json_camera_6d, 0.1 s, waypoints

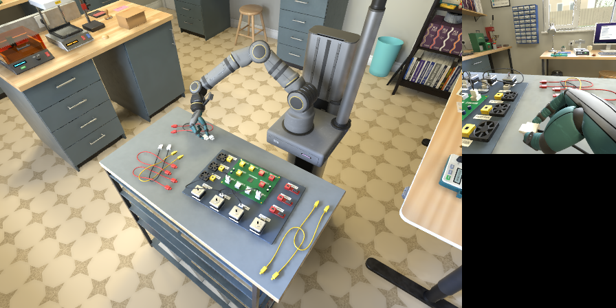R -117 -81 1220, 54 84 12, -72 53 -45, 6, tips 13 26 104, 13 52 105, 5 37 54. Base. Camera 1758, -5 -68 -73
{"arm": {"position": [-0.117, -0.081, 1.220], "rotation": [0.439, -0.154, -0.885, -0.721, 0.528, -0.449], "gripper": 0.006, "thumb": [0.013, 0.026, 0.104], "index": [0.013, 0.052, 0.105], "middle": [0.005, 0.037, 0.054]}, "base": [0.000, 0.000, 0.000]}

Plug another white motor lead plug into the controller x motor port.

{"arm": {"position": [-0.101, -0.075, 1.187], "rotation": [0.686, -0.013, -0.728, -0.565, 0.620, -0.544], "gripper": 0.000, "thumb": [0.013, 0.033, 0.102], "index": [0.013, 0.045, 0.103], "middle": [0.005, 0.037, 0.054]}, "base": [0.000, 0.001, 0.000]}
